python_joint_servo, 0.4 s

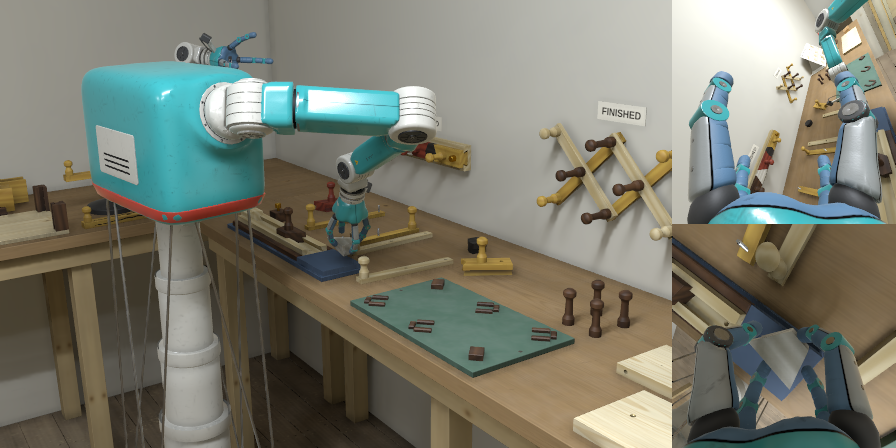R joints 74 54 -101 119 -119 40 20, 375 -142 913, 13 35 -93, -32 -87 -37, 66, tips 0 -40 123, 28 0 125, 0 39 123, -30 0 126. L joints 23 45 20 131 -70 67 -106, 365 221 1315, 33 -94 -7, -94 -33 1, 126, tips 0 73 123, 73 0 123, 0 -73 123, -73 0 123. Torso joints 553. Base. Camera -805 -1628 1519, 59 76 -29, 79 -62 -3
right.servo_j([1.296, 0.951, -1.766, 2.071, -2.073, 0.703, 0.349])
right.gripper.move(0.066)
right.move_thumb(0.000, -0.040, 0.123)
right.move_index(0.028, 0.000, 0.125)
right.move_middle(0.000, 0.039, 0.123)
right.move_ring(-0.030, 0.000, 0.126)
left.servo_j([0.393, 0.782, 0.357, 2.280, -1.228, 1.174, -1.846])
left.gripper.move(0.126)
left.move_thumb(0.000, 0.073, 0.123)
left.move_index(0.073, 0.000, 0.123)
left.move_middle(0.000, -0.073, 0.123)
left.move_ring(-0.073, 0.000, 0.123)
torso.move(0.553)
base.move(0.000, 0.000, 0.000)

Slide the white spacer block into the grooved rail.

right.servo_j([1.312, 0.872, -1.796, 2.097, -2.048, 0.706, 0.201])
right.move_thumb(0.000, -0.039, 0.123)
right.move_index(0.023, 0.000, 0.124)
right.move_middle(0.000, 0.040, 0.123)
right.move_ring(-0.023, 0.000, 0.124)
left.servo_j([0.394, 0.783, 0.356, 2.281, -1.229, 1.173, -1.845])
